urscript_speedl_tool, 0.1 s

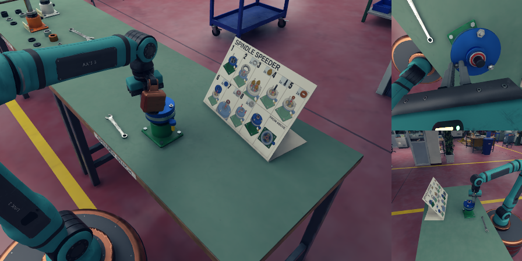R -169 635 844, 0 100 0, 89 0 46, 12. Camera 789, 0 66 75, 100 1 0

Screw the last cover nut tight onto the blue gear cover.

speedl(in_tool([0.000, 0.001, 0.000, 0.00, -0.01, 2.07]), a=5)
rq_move(236)
